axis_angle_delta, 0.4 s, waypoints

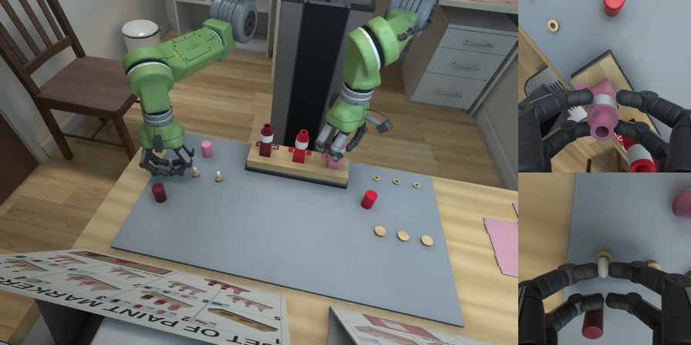R 486 -299 771, 8 2 -100, -26 96 -1, 7, tips 18 -12 130, 18 10 131, -18 8 129, -18 -9 129. L 381 85 836, 0 0 -100, 83 -56 0, 22, tips 19 18 131, 18 -19 131, -18 -15 130, -18 18 131. Base. Camera 913 -11 1326, -65 -11 -76, -21 98 4

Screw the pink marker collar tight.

right position: -1.5 4.0 3.3; rotation: 0.01 -0.01 1.00 5.0; gripper: 0.3; thumb: 0.0 0.1 -0.1; index: 0.0 -0.2 0.0; middle: 0.0 0.0 0.0; ring: 0.0 0.0 0.0
left position: 0.0 0.0 1.1; rotation: 0.02 0.01 1.00 5.8; gripper: 2.5; thumb: 0.0 0.2 0.0; index: 0.0 -0.2 -0.1; middle: 0.0 -0.5 0.1; ring: 0.0 0.3 0.0
base: 0.0 0.0 0.0
